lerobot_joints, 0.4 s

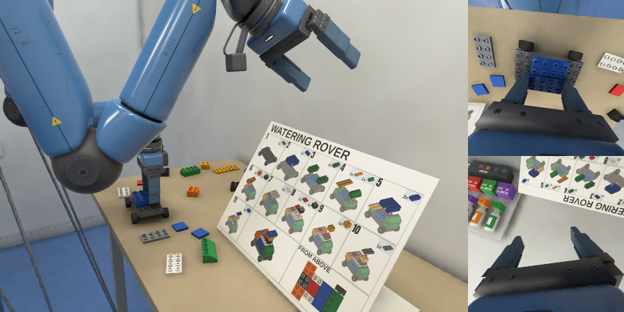R joints 4 11 140 0 -97 -32, 551 -249 411, 81 -6 -58, -25 86 -44, 94. L joints -22 -20 117 0 -98 31, 294 128 54, 0 0 -100, -15 99 0, 63. Torso joints 742. Base. Camera 247 -734 449, 29 90 -32, 95 -30 3
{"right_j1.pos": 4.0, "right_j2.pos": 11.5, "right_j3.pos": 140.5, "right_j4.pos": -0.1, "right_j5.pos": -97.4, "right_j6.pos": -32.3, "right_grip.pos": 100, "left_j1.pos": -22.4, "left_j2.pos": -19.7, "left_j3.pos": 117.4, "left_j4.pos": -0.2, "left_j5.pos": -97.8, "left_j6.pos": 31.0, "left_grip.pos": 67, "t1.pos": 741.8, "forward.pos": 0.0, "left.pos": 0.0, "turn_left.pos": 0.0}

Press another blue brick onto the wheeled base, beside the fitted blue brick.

{"right_j1.pos": 4.0, "right_j2.pos": 11.5, "right_j3.pos": 140.5, "right_j4.pos": -0.2, "right_j5.pos": -97.4, "right_j6.pos": -32.3, "right_grip.pos": 100, "left_j1.pos": -22.4, "left_j2.pos": -19.7, "left_j3.pos": 117.0, "left_j4.pos": -0.1, "left_j5.pos": -97.5, "left_j6.pos": 31.0, "left_grip.pos": 56, "t1.pos": 741.7, "forward.pos": 0.0, "left.pos": -0.1, "turn_left.pos": 0.0}
